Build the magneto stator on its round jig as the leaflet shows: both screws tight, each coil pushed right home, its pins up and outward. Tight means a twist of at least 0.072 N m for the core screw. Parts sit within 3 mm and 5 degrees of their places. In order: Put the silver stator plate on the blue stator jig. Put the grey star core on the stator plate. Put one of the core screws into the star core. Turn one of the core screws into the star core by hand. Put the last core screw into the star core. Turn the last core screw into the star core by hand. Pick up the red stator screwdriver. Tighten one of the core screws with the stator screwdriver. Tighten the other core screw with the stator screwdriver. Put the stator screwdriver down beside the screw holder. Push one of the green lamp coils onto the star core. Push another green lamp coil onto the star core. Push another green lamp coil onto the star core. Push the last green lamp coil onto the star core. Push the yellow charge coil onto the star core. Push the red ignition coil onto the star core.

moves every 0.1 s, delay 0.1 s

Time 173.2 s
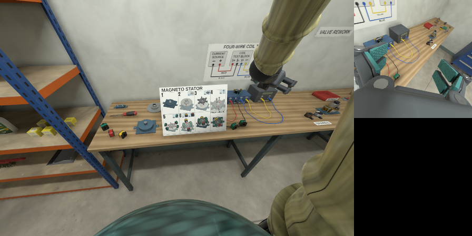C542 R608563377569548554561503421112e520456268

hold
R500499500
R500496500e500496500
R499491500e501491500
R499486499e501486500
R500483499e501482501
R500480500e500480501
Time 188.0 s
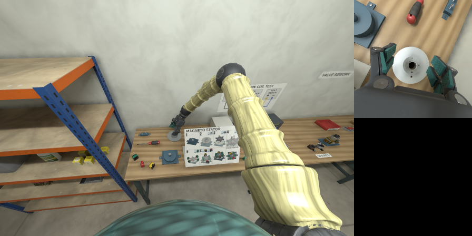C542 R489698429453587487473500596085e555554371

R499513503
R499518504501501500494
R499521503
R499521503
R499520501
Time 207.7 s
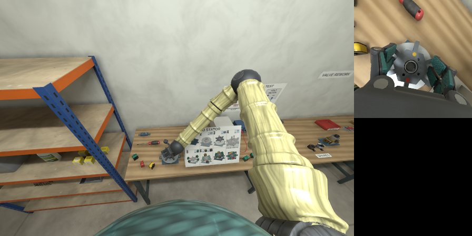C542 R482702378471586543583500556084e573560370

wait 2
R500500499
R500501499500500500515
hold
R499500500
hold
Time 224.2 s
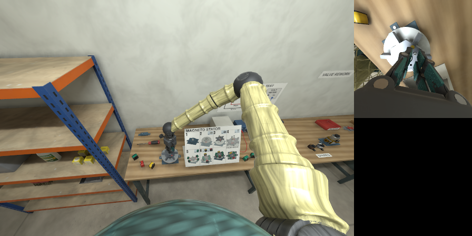C542 R486698380500600500558500582015e576562370

R502500505500451500500e504501500
R501500505500451500500
R499500505500451500500
R498500504500451500500
R497499504500451500500
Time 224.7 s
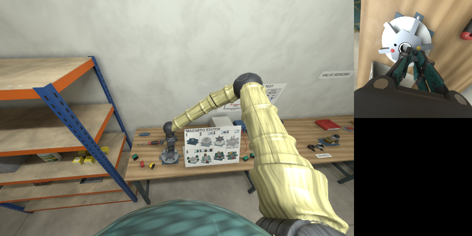C542 R486700382500600500469500595015e576563370

R497500503500451500500
R497500503500452500500
R496500503500451500500
R494500502500449500500
R494500500499449500500e498504501
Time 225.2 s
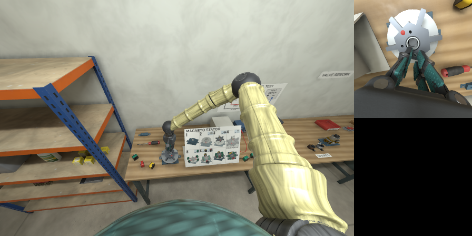C542 R484700384500600500405500532015e574563370

R495500499499449500500e498505501
R495499499500449500500e497503501
R495499499500449500500e498499500
R496500498500452500500
R497500497500465500500
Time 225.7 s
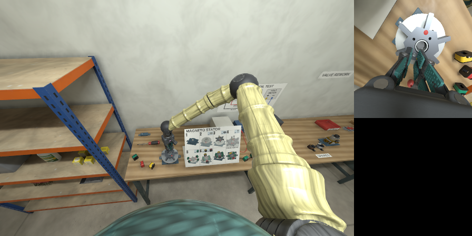C542 R482699384500600500419500441015e573564371

R498499498500479500500
R499500499500491500500
hold
R500500500
hold
R500500500500500500485
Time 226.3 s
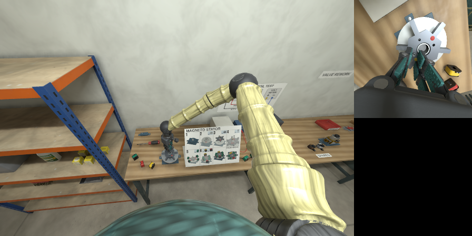C542 R481699383500600500438500421015e572564371

R500501500
R500501500500505500500
R501501501500523500500
R503501502500542500500
R504501502500550500500
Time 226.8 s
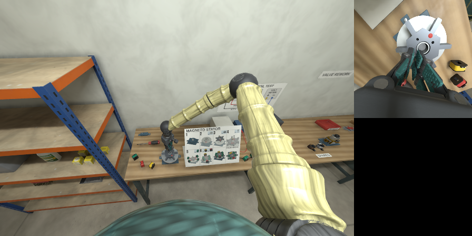C542 R481699384500600500422500437007e572564371

R505501502501552500500
R505501500501551500500
R505501500500551500500
R505501499500551500500e505503500
R505501498500552499500
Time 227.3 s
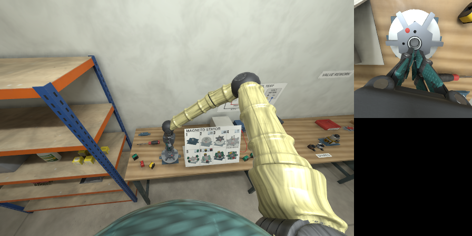C542 R484699384500600500404500528007e574563371

R505501497500551500500
R504501496500550500500
R503501495500549499500
R502501495500549499500
R502501494500549500500
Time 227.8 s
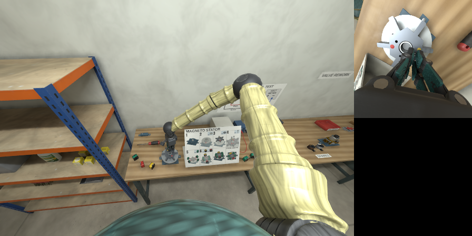C542 R486700383500600501467499594007e576564370

R501501494499549500500
R500501494499549500500
R499501494500549500500
R498501494499549500500
R497501494499549500500e501504500
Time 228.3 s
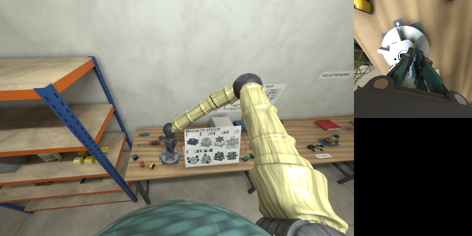C542 R486700380500600501555500583007e576564370

R496501495499549500500e501505500
R496501496499549500500e498506501
R495501497499550500500e499504501
R495501497499551500500e498505501
R494501498500551500500e497506501
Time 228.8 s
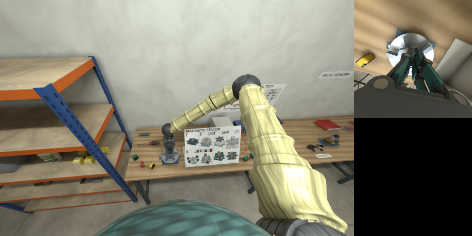C542 R484700379500600500600500505007e576565371

R494501499500551500500
R495500500500551500500
R495500501500551500500
R496500501500547500500
R497500501500533500500
